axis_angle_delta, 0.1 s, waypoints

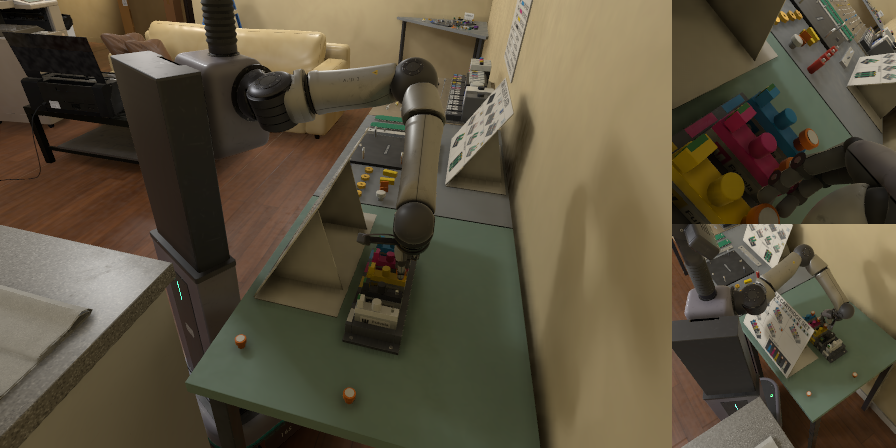R 138 -480 911, -2 0 -100, 86 51 -2, 22, tips 12 20 105, 23 52 106, 5 56 105, -9 36 47. Base. Camera -425 -857 1465, 58 60 -56, 73 -69 2

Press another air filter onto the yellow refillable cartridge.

position: -1.7 0.7 2.6; rotation: 0.94 -0.31 -0.12 0.8; gripper: 4.2; thumb: 0.0 -0.8 0.0; index: -0.1 1.5 0.0; middle: 0.0 1.0 0.0; ring: 0.1 -0.2 0.6
base: 0.0 0.0 0.0
